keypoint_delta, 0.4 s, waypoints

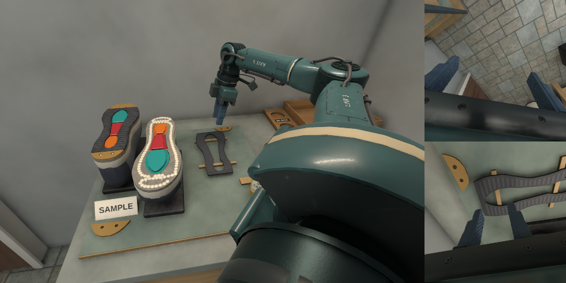R 19 365 618, -21 98 -6, 22 -1 -97, 39. L -508 178 -84, 0 100 0, -56 0 -83, 110. Base. Head -56 37. Camera 470, 0 60 80, 100 0 0

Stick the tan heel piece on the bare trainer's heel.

R511552556545505513549506514 L500500500 B500500500 E500500
